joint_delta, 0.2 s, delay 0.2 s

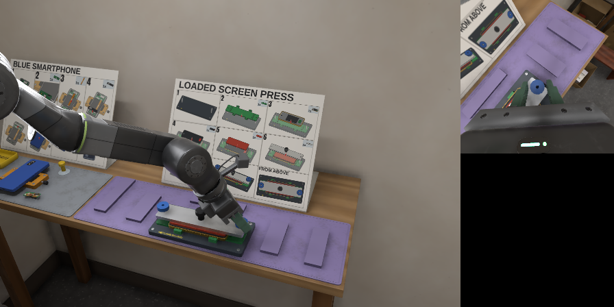R joints 24 30 89 -8 32 14, 554 -311 60, 42 -27 -87, -54 -84 0, 38. Torso joints 287. Base. Camera -33 -709 677, 69 50 -52, 57 -82 -3

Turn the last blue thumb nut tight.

R509554362561748443500 B500500500
